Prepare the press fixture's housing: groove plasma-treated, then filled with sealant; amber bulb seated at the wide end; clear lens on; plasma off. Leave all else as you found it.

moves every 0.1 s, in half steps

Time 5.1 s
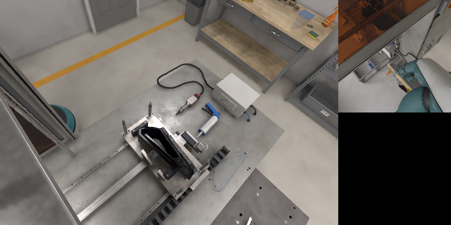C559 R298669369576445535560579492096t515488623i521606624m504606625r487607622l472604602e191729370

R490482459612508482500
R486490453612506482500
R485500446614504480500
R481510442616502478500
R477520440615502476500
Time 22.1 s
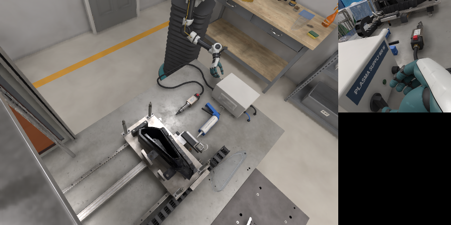C559 R635769507555556439426500433036t515521624i521572625m504572625r488573622l473575609e565740602

hold
hold
hold
R516522483
R529546466500498500500
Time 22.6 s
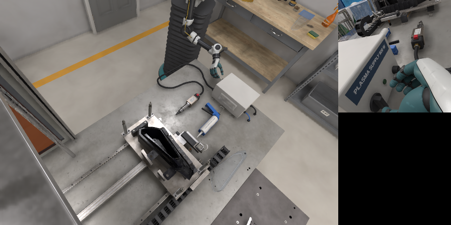C559 R635770506555556439426500433036t515521624i521572625m504572625r488573622l473575609e565740602

R536550461
R529534470
R518516484
hold
hold
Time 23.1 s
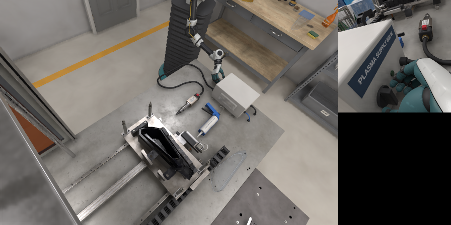C559 R641779500556556439427500432036t515521624i521572625m504572625r488573622l473575609e574739598

hold
R500496502
Rt500505500i500495500m500495500r500495500l500495500
hold
Rt500505500i500495500m500495500r500495500l500495500
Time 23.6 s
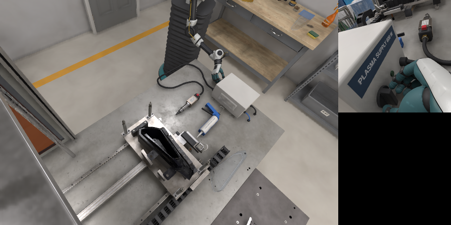C559 R641778500556557439427500432029t515525624i521569625m504569625r488569622l473571609e574739598

Rt500504500i500495500m500495500r500495500l500495500
Rt500504500i500495500m500495500r500495500l500495500
Rt500504500i500494500m500495500r500495500l500495500
Rt500504500i500499500m500495500r500495500l500495500
Rt500504500m500495500r500495500l500495500
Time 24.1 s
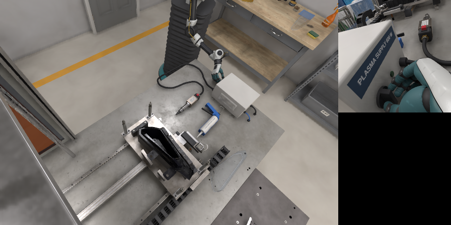C559 R641778500556557439427500432016t516531624i521564626m504560625r488561622l472563609e574739598

Rt500504500i500500499m500495500r500495500l500495500
Rt499504500m500495500r500495500l500495500
Rt499504500m500495500r500494500l500495500
Rt500504499i500496499m500498499r500498500l500498500
Rt502516494i500490497m500496497
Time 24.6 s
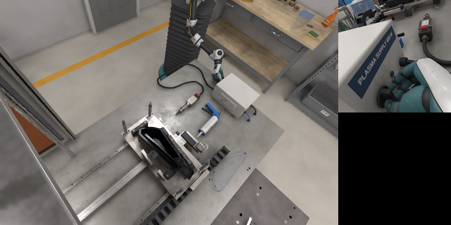C559 R641778500556557439427500432011t515534625i521565625m504556626r488554622l472556609e574739598

Rt503527488i499484495m500493496
Rt504530486i499481494m501491496
Ri499480493m501491496
Rr500499500
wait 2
R498496500511498489500
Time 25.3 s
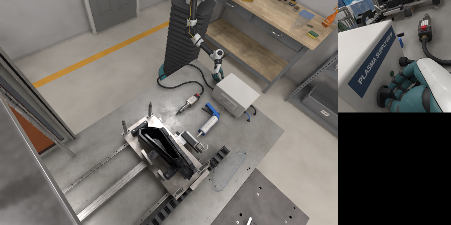C559 R641778500556556439426500432009t516537624i521565626m504556625r488554622l472556609e574739598

R498496500520498478500
R498496498527498470500
R498498498529500468500
R498498498529500468500
R498498498529498470500
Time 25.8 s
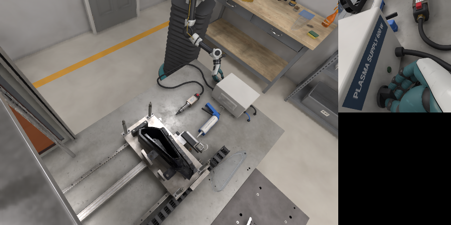C559 R641778500569553451430532436009t515537624i521565626m504556625r488554622l472556609e569738595

R498498500529498470500
R498498500529498470500
R498498500527498468500
R498498500527498468500
R498498500527498470500
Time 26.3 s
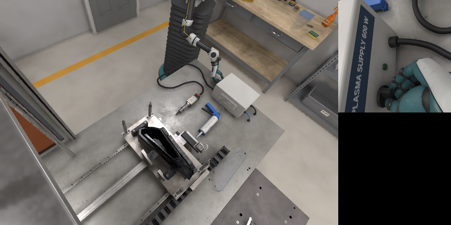C559 R641779500582544463442562446009t516537624i521565626m504556625r488554622l472556609e562736590

R498498500529500470500
R498498500527500470500
R498498500527498470500
R498498500527498470500
R498500500529498468500
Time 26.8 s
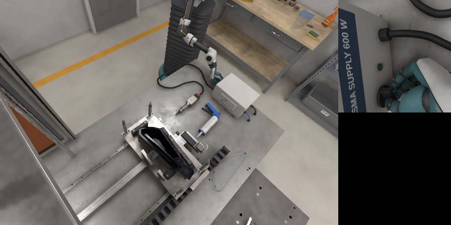C559 R641779500590532471458582461009t516537624i521566626m504556625r488554622l472556609e555731584

R498500500529500468500
R498500500527500470500
R498500500527500470500
R498500500527498470500
R498500500527498470500
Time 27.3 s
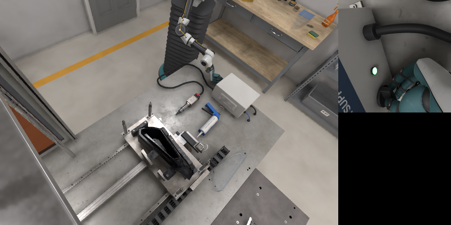C559 R641779500596514476481597482009t516537624i521566626m504556625r488554622l472556609e550726578

R498502500527500470500i499478492m500491495
R498502500527500470500
R498502500527500472500
R500498502518500482500
hold
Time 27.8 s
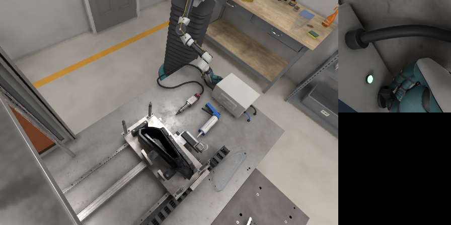C559 R641779500597497477504600503009t514537624i520565626m504557625r488554622l472556609e550722572

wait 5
R500494504
hold
hold
Rt504521492i500484495m501492497
Rt501507498i500494499m500497499
Rt500499500i500501500m500501500r500501500l500501500
Rt500497500i500503500m500503500r500504500l500504500
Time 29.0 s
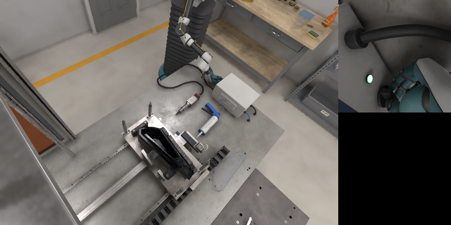C559 R641779500597497477504600503012t514536624i520566626m504559626r488554622l472557609e549722572

R500496504t500495500i500506500m500505500r500506500l500506500
Rt500489500i500508499m500509499r500513500l500509500
Rt500491500i500502499m500509499r500511500l500508500
Ri501497500m500505500r500508500l500508500
Rt501499500i501496500
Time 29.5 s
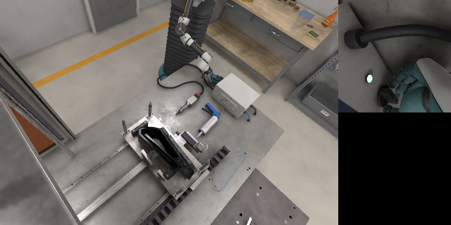C559 R641779500597497477504600503030t514525624i520571625m504569625r488568622l472568609e549722572

hold
hold
hold
R461484513t500493501i500506500m500506500r500506500l500507500
R428474524496498500500t500481501i500518500m500518500r500515500l500518500
R423470525490490503500t500472500i500529500m500525500r500526500l499525497
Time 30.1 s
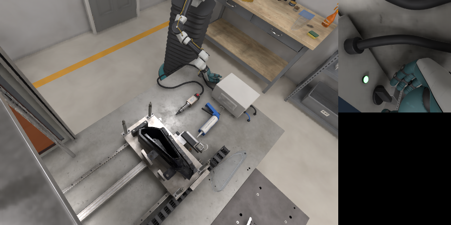C559 R634777501597497477504600503043t515518625i521576626m504576626r488576622l472579610e541718571

R454474520482480502500t500476500i500522501m500521501l500521494
R481478510476472504500t500484499m500517499r500516499l501512495
R491482507473468506500i500506499m500509499r500509499
R495482506471466505500
R493482505472466503500
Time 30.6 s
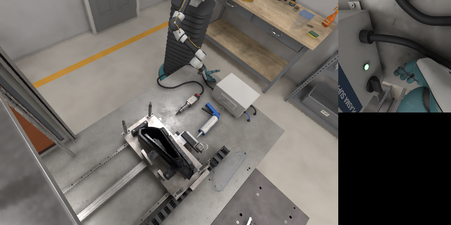C559 R627772505600498502502598482094t515492624i521602625m504601625r487602621l472600604e534709567

R493482507472468501500
R493482507472468499500
R493484509470466499500
R493484509470466497500
R493484509470468497500
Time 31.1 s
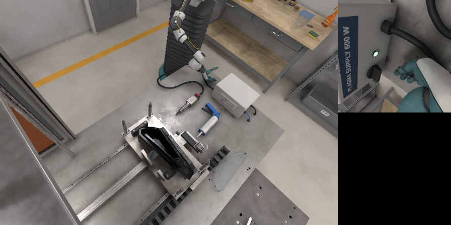C559 R625769507596501526509592463095t515492624i521602625m504602625r487602621l472601604e535706564

R493484509470468497500
R493484509470468497500
R491486509472468495500
R491486511472468495500
R493484511470468495500
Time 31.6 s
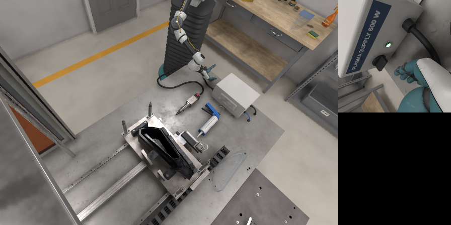C559 R623766510585508552526580445095t515492624i521602625m504602625r487602621l472601604e537705562

R493484511470468493500
R491484511470468493500
R491486511470468493500
R491486511470468493500
R491486511471468491500
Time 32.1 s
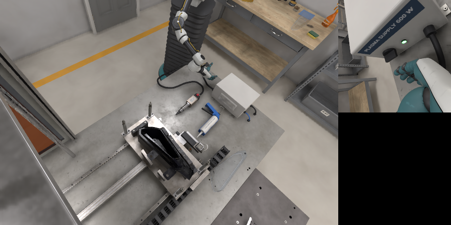C559 R620764513571517568544565438095t515492624i521602625m504602625r487602621l472601604e540704560

R489486513473468492500
R489484513473468492500
R489484513473468492500
R489486513471468489500
R489488513471468489500
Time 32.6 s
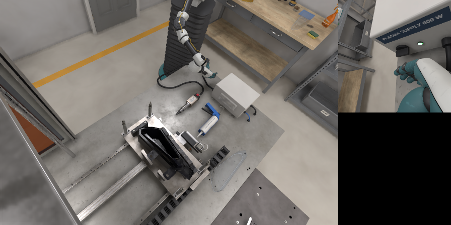C559 R616762516552531580566544440095t515492624i521602625m504602625r487602621l472601604e542703558

R489486511471468489500
R489486511473468492500
R489486513473468490500
R489488513473468490500
R487488513473468490500
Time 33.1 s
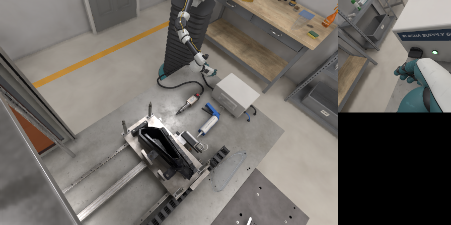C559 R613761518535545582583527450095t515492624i521602625m504602625r487602621l472601604e544702557

R487488511475468490500
R489486511475466490500
R489488511475466490500
R489488511475466488500
R487490511475468488500
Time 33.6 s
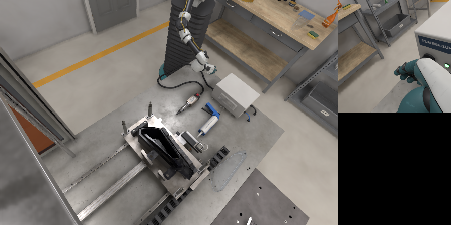C559 R609759520516561578596508473095t515492624i521602625m504602625r487602621l472601604e546701556

R487490511475466488500
R487488511475466488500
R487488509475466488500
R485490509477466488500
R485492509477466488500
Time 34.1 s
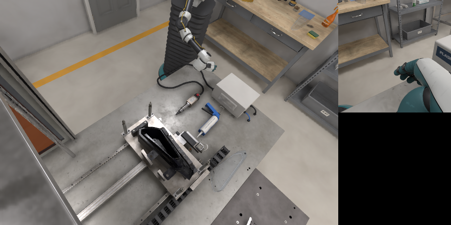C559 R605758521503575566600495501095t515492624i521602625m504602625r487602621l472601604e547700555

R485492507477466488500
R487492507477466488500
R485490507479464488500
R485492507479464488500
R486492505479464488500
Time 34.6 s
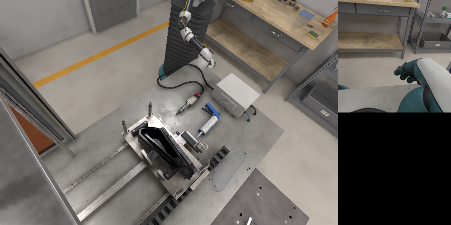C559 R601758521494586551594488531095t515492624i521602625m504602625r487602621l472601604e547699554

R486494505479464488500
R488492505479464488500
R486494503479464488500
R486494503481464488500
R486496503481464488500
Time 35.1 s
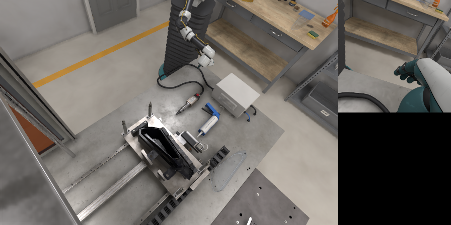C559 R598757520490594533579487560095t515492624i521602625m504602625r487602621l472601604e546698554

R486496501481464490500
R486496501481462490500
R486494501481462488500
R486496499481462488500
R484496499483462488500
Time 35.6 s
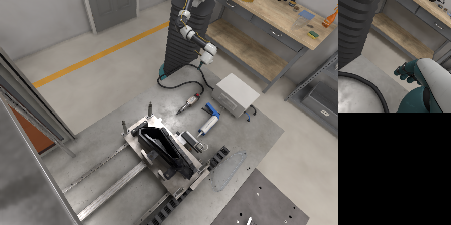C559 R594757519492599514556492583095t515492624i521602625m504602625r487602621l472601604e545697554

R486496499483462490500
R486496497483462490500
R486496497483462488500
R486498497485462489500
R484498495485462491500
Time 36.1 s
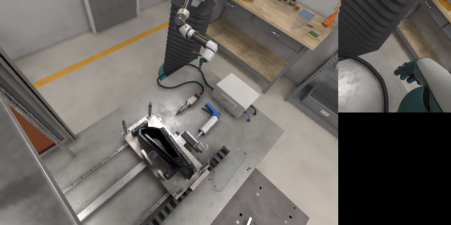C559 R591758517499600500527501596095t515492624i521602625m504602625r487602621l472601604e542695554

R486498495485462491500
R484498495485460491500
R486498495485460491500
R487498493485460491500
R487498493485462493500
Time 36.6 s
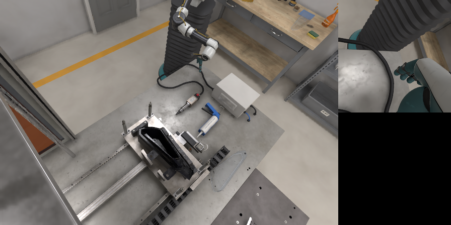C559 R588758514509599488495512599095t515492624i521602625m504602625r487602621l472601604e539692554

R492498497490474495500
hold
R500496502
hold
hold
Rt500499500m500501500r500497500l499490504
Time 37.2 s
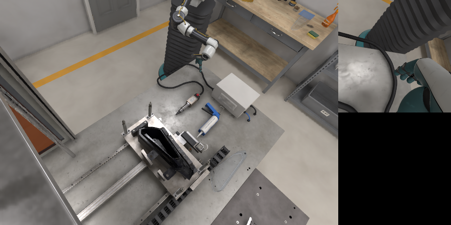C559 R588758514511598486487515598095t515492624i521602625m504602625r487602621l472600605e537690554

Rl496489505
Rl497488505
Rl498487503
Rl499487503
Rl499487502
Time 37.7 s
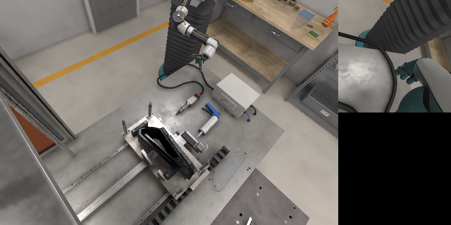C559 R587758514511598486487515598096t515491624i521602625m504602625r487599621l468578612e537690554

Rl501487501
Rl503488500
Rl504489499
Rl504489498
Rl504489498
